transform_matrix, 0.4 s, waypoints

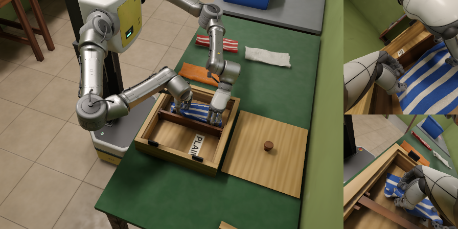R 476 -249 33, 0 -15 -99, 0 99 -15, 34, tips 14 25 135, 25 76 135, 6 76 135, -11 76 131. L 631 -252 35, 0 -15 -99, 0 99 -15, 29, tips 15 -28 134, 25 -73 136, 6 -73 136, -11 -73 132. Base. Camera 751 -1080 1064, -23 59 -77, 93 37 1
right matrix: -1.000 -0.003 -0.005 0.476 -0.002 0.989 -0.148 -0.249 0.005 -0.148 -0.989 0.033; gripper: 0.034; thumb: 0.014 0.025 0.135; index: 0.025 0.076 0.135; middle: 0.006 0.076 0.135; ring: -0.011 0.076 0.131
left matrix: -1.000 0.000 0.001 0.631 0.000 0.989 -0.150 -0.252 -0.001 -0.150 -0.989 0.035; gripper: 0.029; thumb: 0.015 -0.028 0.134; index: 0.025 -0.073 0.136; middle: 0.006 -0.073 0.136; ring: -0.011 -0.073 0.132
base: 0.000 0.000 0.000

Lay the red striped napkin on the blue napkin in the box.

right matrix: -1.000 0.003 0.003 0.470 0.003 0.989 -0.149 -0.226 -0.004 -0.149 -0.989 0.082; thumb: 0.015 0.025 0.134; index: 0.025 0.077 0.135; middle: 0.006 0.077 0.135; ring: -0.011 0.078 0.131
left matrix: -1.000 0.000 0.007 0.632 -0.001 0.997 -0.079 -0.221 -0.006 -0.079 -0.997 0.115; thumb: 0.014 -0.027 0.134; index: 0.025 -0.074 0.136; middle: 0.006 -0.075 0.135; ring: -0.011 -0.075 0.132
